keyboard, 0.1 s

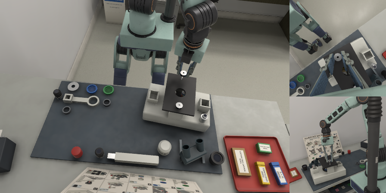R 191 561 509, 9 98 18, 90 0 -43, 25. Base. Camera 767, 4 83 56, 100 -5 0

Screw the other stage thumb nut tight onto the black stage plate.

> f2 x6
